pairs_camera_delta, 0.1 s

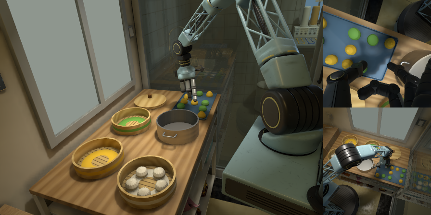R 165 -77 1304, 20 90 39, -11 42 -90, 55, tips 0 -39 176, 30 129 153, 0 39 178, -30 -25 119. Camera 654, -8 -89 -45

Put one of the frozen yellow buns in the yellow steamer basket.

position x=+19 y=-20 z=+50 rotation rx=+1.1 ry=+4.6 rz=+2.6 grip=+1 thumb thumb_x=+0 thumb_y=+0 thumb_z=+0 index index_x=+0 index_y=+0 index_z=+0 middle middle_x=+0 middle_y=+0 middle_z=+0 ring ring_x=+0 ring_y=+0 ring_z=+0
